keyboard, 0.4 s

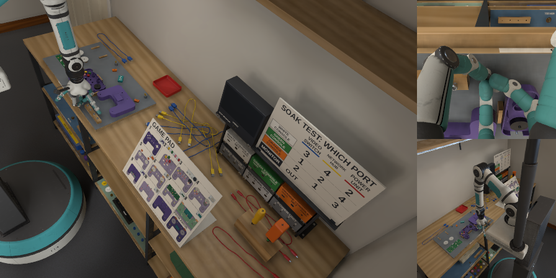R -433 1154 1058, 0 100 0, 24 0 97, 6, tips 0 -11 133, 107 -35 134, 7 9 133, -7 9 133, -108 -35 133. Base. Camera 1983, 13 78 62, 99 -17 0

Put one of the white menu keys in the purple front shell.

> r10 x6 index -1 0 1 little 1 0 0
